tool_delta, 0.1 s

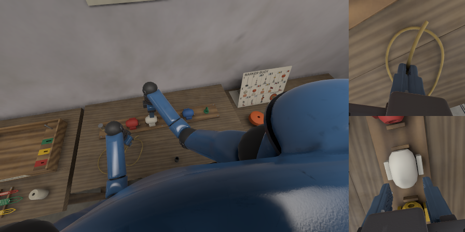R -152 727 442, -12 99 -2, -20 0 98, 50. L -283 781 248, 1 100 0, 89 -1 -45, 5. Base. Camera 855, 0 87 50, 100 0 0

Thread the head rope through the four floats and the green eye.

R557501501500490500500 L481449500501499522495 B500500500
